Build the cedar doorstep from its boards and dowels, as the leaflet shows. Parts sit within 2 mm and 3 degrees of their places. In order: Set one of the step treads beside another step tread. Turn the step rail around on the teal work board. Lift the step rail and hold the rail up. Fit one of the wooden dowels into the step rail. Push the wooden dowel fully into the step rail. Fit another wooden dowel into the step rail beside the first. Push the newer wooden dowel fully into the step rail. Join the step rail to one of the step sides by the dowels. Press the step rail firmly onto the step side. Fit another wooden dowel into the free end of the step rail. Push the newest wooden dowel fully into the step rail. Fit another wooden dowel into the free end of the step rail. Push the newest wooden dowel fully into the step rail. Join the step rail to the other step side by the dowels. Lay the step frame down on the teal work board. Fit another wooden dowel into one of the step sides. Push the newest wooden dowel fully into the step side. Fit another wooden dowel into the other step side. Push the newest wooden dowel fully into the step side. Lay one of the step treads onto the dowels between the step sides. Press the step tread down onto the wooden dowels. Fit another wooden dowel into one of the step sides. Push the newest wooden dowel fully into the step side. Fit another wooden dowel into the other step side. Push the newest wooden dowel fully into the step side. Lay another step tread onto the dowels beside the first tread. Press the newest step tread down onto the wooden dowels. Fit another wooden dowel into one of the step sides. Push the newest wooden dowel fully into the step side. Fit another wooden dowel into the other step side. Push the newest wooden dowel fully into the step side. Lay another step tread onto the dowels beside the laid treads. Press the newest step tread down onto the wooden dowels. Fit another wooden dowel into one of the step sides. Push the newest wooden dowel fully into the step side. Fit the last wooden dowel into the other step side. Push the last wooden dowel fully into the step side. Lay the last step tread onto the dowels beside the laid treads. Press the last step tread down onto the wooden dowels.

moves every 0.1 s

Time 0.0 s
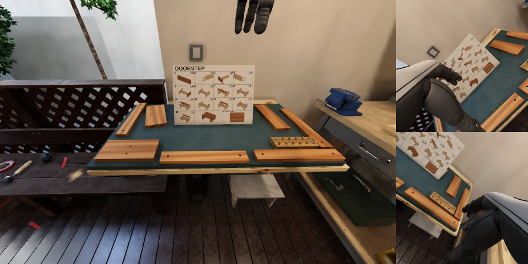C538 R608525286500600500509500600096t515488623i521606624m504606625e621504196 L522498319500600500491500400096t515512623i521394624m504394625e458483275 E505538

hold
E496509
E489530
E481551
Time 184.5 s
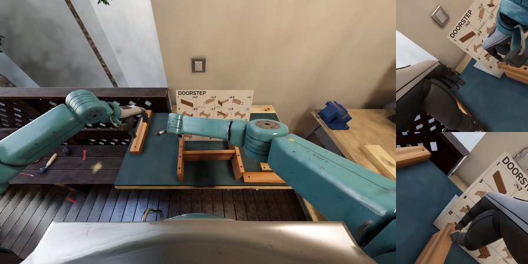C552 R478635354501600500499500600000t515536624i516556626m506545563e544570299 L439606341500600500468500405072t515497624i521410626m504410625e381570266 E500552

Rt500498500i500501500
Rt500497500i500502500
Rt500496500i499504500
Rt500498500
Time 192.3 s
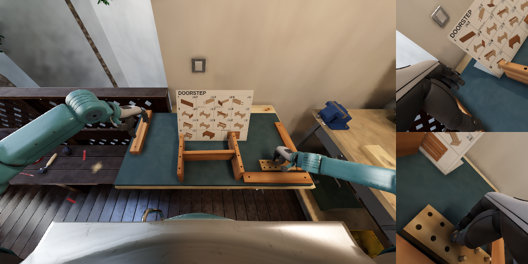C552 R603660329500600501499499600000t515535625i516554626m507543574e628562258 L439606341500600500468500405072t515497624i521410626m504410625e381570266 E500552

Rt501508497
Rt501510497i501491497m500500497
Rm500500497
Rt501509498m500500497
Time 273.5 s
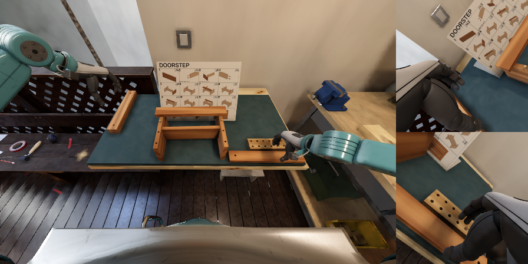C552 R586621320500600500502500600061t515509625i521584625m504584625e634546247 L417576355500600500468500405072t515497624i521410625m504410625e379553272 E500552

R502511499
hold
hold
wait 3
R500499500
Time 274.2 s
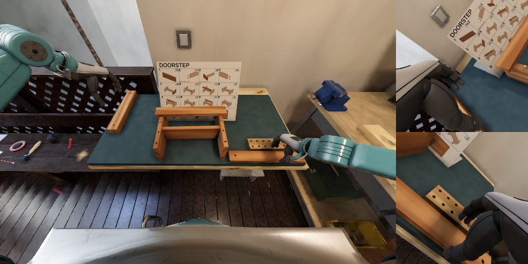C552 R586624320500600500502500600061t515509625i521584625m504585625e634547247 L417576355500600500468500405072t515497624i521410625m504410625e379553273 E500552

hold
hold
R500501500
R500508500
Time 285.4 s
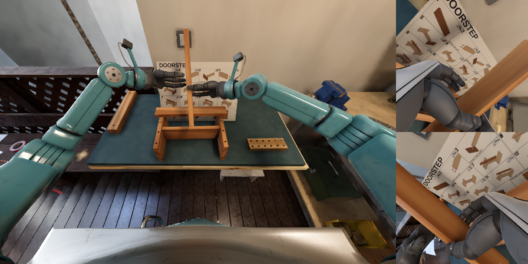C552 R494572359400500497498571571046t516516624i521577625m504577625e596562294 L486565366600500506504428431064t515492624i521414625m504412625e405576287 E500552

L512499501t500497500i500502500m500501500
L506499500t500503500i500497500m500501500
Lt499508500i500494500
Li500497500
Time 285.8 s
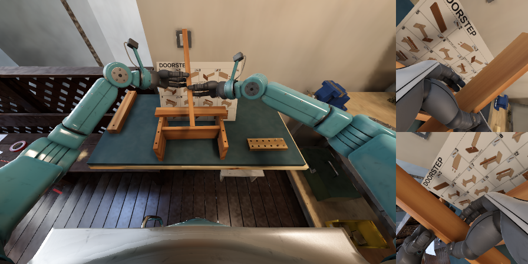C552 R494572359400500497498571571046t516516624i521577626m504577625e596562293 L489565366600500507504428431060t515490624i521415625m504415625e407576288 E500552

Lt500502500
Lt500496500i500504500m500503500
Lt500490500i500509500m500508500
Lt500487500i500512500m500512500
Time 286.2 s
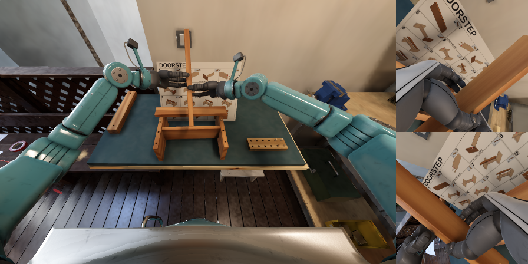C552 R494572359400500497498571571046t516516624i521577625m504577625e596562294 L489565366600500506504428431055t515488624i521418625m504418625e407576288 E500552

Lt500488500i500512500m500512500
Lt500497500i500502500m500501500
L501500500t501485498i500508499m500502499
Lt502474494i499514497m500506497
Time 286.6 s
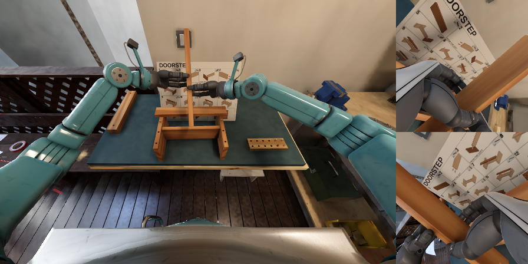C552 R494572359400500497498570571046t515516624i521577625m504577625e596562294 L489565366600500507504428431048t515485625i521422626m504422626e407576288 E500552

Lt503471493i499518496m500509497
Lt503470492i499520495m500511497
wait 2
Rt500515498i500490499m500495499 Lt502471493
Rt501500500i500499500m500499500
Rt500499500i500501500m500501500
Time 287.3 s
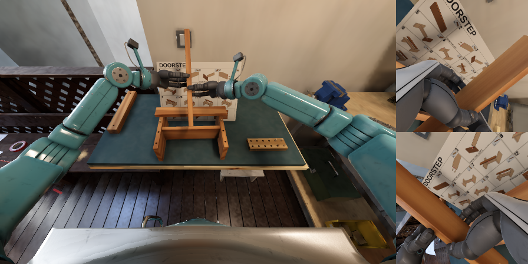C552 R494572359400500497498571571047t515516624i521577626m504577625e596562294 L490565366600500506504428431046t515484624i521423625m504422625e407576288 E500552

Rt500499500i500502500m500502500
Rt500499500i500502500m500502500
Rt500498500i500502500m500503500
Rt500492500i500508500m500508500
Rt500490500i500511500m500511500
Rt500492500i500507500m500507500
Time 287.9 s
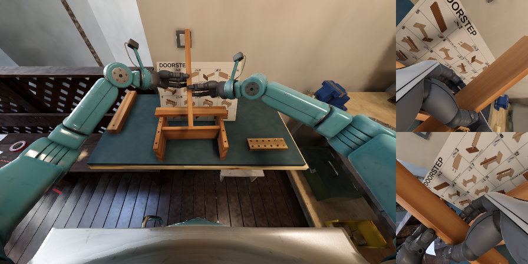C552 R494572359400500497498570571060t515510625i521584626m504584625e596562294 L490565366600500506504428431046t515484624i521423625m504422625e407576288 E500552

hold
Rt500499500
hold
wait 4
R506500500
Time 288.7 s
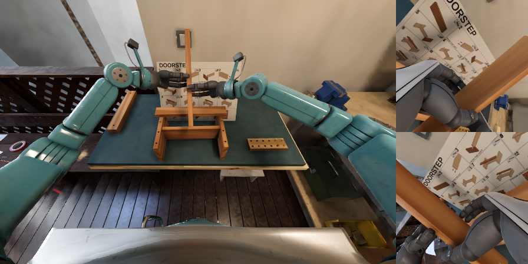C552 R495572359400500497498570571071t515504624i521589626m504589625e596562293 L490565366600500507504428431046t515484624i521423625m504422625e407576288 E500552

R515500500
R527500501500499500500t500505500i500496500m500494500
R538500501501498499500t500511500i500491500m500489500
R540502501505495497500t500511500i500490500m500488500 L500499499501501502500
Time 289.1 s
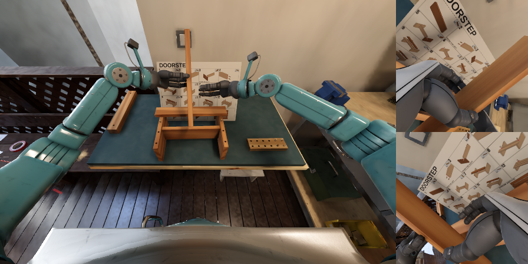C552 R507572359400502496498569572058t515510625i521583626m504582625e603562289 L490565366600500506504428431046t515484624i521423625m504422625e407576288 E500552

R535502502509492495500t500511500i500490500m500488500 L500498499502502505500
R532504503512488492500t500510500i500489500m500488500 L501496498504503509500
R533505504515484489500t500510500i500487500m500489500 L501494497506504514500
R535506503518482488500t500510500i500493500m500495500 L502491496508505517500
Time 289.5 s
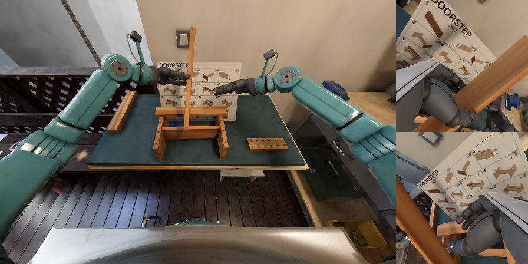C552 R520574360403514481492558581035t515521625i521572626m504569626e606563286 L490564365599513503510433427046t515484624i521423625m504422625e407572290 E500552

R535505502519482488500t500503500i500494500m500496500 L503491495509506519500
R535505503519482488500t500504500 L503492495509506520500
R533505504519482488500t500503499i500495499m500498499 L503493495509507520500
R529506504519481488500t501512497i500491497m500495498 L504497495509507520500e503478511
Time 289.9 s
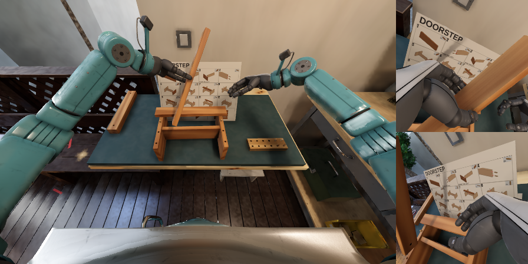C552 R537578361417541462475534591022t515528624i521564625m504565625e606561287 L491562362590544497521450416046t515484624i521423625m504422625e408563295 E500552

R523506504519481488500t500502500i500500499m501500500 L504501495509506520500
R517506506519482487500i500503501m500501501 L504505494509506520500
R510505507519482487500 L505509494509507521500
R505506508518482487500 L505512494509507521500
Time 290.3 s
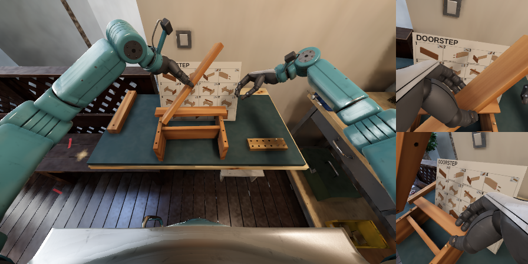C552 R545581363438566457455515588021t515529624i521566626m504565625e601557292 L492566360572570497525470408046t515484624i521423625m504422625e410556298 E500552

R502507509518482488500t500499500 L505514494509506520500
R500507509519482488500 L505516494509506520500
R500506508519482487500 L505517493509507520500
R500506508519482487500e490489508 L505520493509507520500
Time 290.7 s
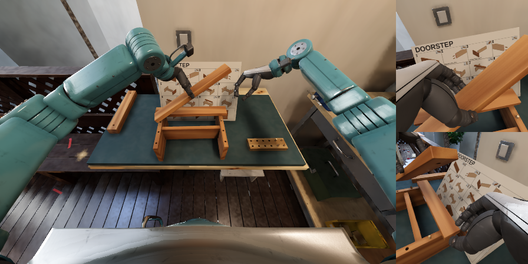C552 R546585367463586465434503575022t515528624i521566626m504565625e594553297 L493574357548588502522490403046t515484624i521423625m504422625e413554300 E500552

R500507507518482488500 L505522493509507520500
R500507507518482488500 L506525493509506521500
R501508507519482488500 L506526493509506521500e512500504
R501507507518483489500 L506526493509506519500e513499504
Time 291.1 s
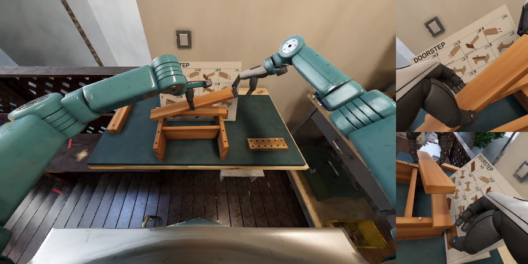C552 R547589371487598484417498555022t515528624i521566626m504565625e591551299 L495585355519597512513509401046t515484624i521423625m504422625e418554302 E500552

R500507505515485490500 L504524494508506518500
R500505504512488491500 L504524495506505515500
R500504503509491494500 L503525496505503511500
R500502502506495497500 L502524497503502506500
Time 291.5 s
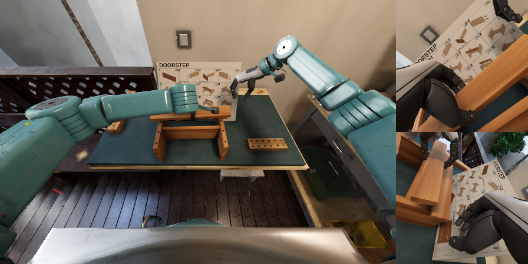C552 R548591373499600499409500540022t515528624i521566626m504565625e591551299 L495596353501598520504520402046t515484624i521423625m504422625e424556303 E500552

L501520499501501503500
R500500500 L500514499
L500506500
hold
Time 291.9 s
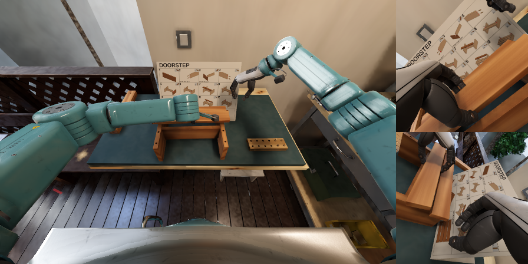C552 R548591373500600500408500540022t515528624i521566626m504565625e591551299 L495601353499598520503520402046t515484624i521423625m504422625e425559302 E500552

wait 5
L500499500
hold
hold
L500501499501500501500
L500502499502500501500
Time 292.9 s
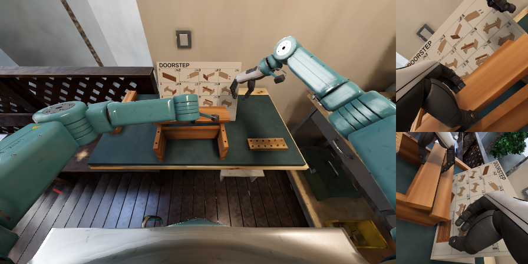C552 R548591373500600500408500540022t515528624i521566626m504565625e591551299 L495601353499598521503521402046t515484624i521423625m504422625e425559302 E500552

L500503500
L500503500
L500503500
L500504500
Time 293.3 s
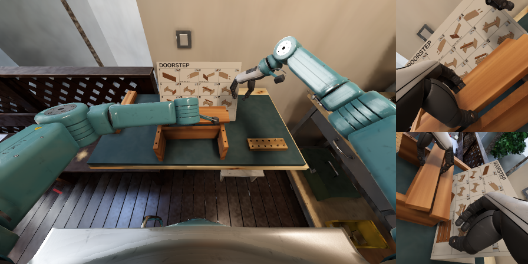C552 R548591373500600500408500540022t515528624i521566626m504565625e591551299 L495603353499598522503522403046t515484624i521423625m504422625e425560302 E500552

L500504500
L500503500
L500503500
L500503500
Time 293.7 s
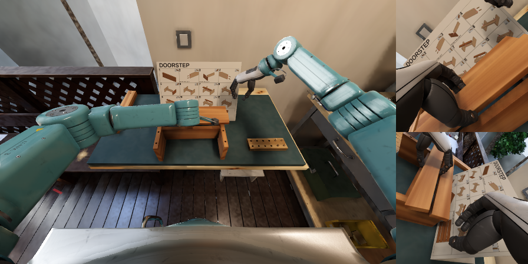C552 R548591373500600500408500540022t515528624i521566626m504565625e591551299 L495605353499598522503522403046t515484624i521423625m504422625e425561302 E500552

hold
hold
hold
Lt502473494i500518497m501509499
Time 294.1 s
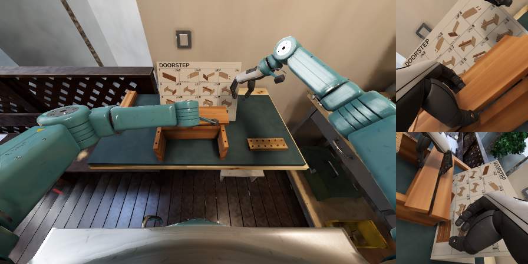C552 R548591373500600500408500540022t515528624i521566626m504565625e591551299 L495605353499598522503522403046t515484624i521423625m504422625e425561302 E500552

Lt501487498i500508499m500504499
Lt500501500i499500500m499500500
Li500499500m500499500
Lt500501500i500498500m500498500
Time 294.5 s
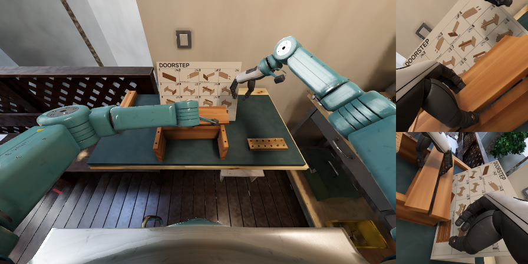C552 R548591373500600500408500540022t515528624i521566626m504565625e591551299 L495605353499598522503522403050t514486624i521422625m503421625e425561302 E500552

Lt500501500i500498500m500498500
Lt500503500i500497500m500496500
Lt500507500i500494500m500494500
Li500495500m500496500
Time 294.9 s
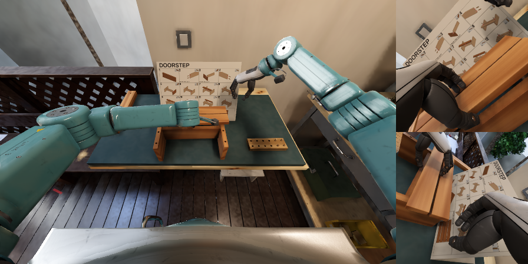C552 R548591373500600500408500540022t515528624i521566626m504565625e591551299 L495605353499598522503522403059t514490624i521417625m503416625e425561302 E500552

Lt501503500
hold
Lm501500500
L500499500
hold
L500499500
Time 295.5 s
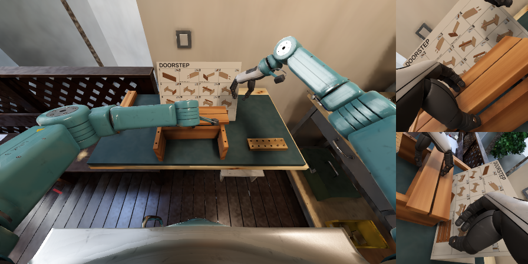C552 R548591373500600500408500540022t515528624i521566626m504565625e591551299 L495605353499598522503522403062t515492624i521415625m504415625e425561302 E500552

R495501495 L500499500
R488503489 L500498500e500495502
R479505480 L500492500
R471507472 L500485500t500499500i500501500m500501500
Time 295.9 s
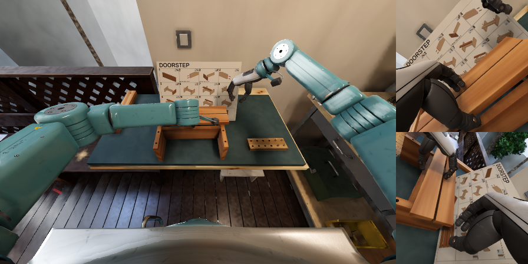C552 R544592370500600500408500540022t515528624i521566626m504565625e594553297 L495604353499598522503522403062t515492624i521415625m504415625e425559302 E500552

R467507468 L495485500499502500500t500493500i500507500m500507500
R468507469e508506494 L487489500498503501500t500488500i500512500m500512500
R476505477500503500500 L475493500496505500500t500488500i500512500m500512500
R485504486499507500500 L465497500494507500500t500489500i500512500m500512500
